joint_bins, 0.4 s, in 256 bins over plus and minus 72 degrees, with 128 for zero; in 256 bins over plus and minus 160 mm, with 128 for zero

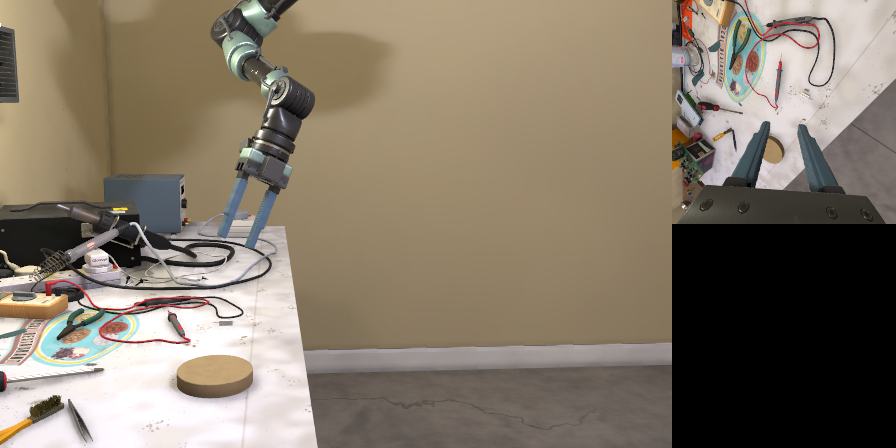R joints 64 56 -133 111 13 -69 11, 398 29 155, 42 -9 -90, -84 34 -42, 40. Torso joints 821. Camera 1104 798 373, -77 -62 -19, -63 78 2

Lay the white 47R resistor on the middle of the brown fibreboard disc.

91 127 116 111 118 105 101 115 128
